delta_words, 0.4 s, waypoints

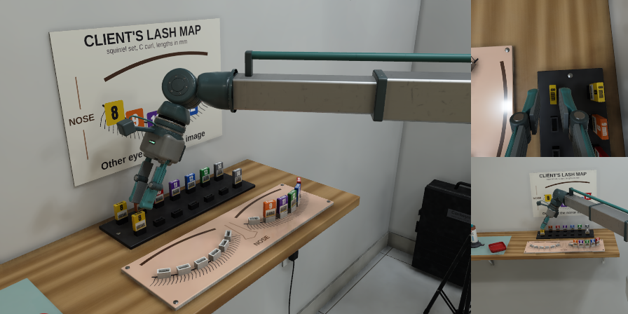R -185 383 744, -36 86 -37, -72 0 69, 22. Camera 461, 0 37 93, 100 1 0

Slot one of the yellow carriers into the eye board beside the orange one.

R left 8 down 33 near 2 ccw 1
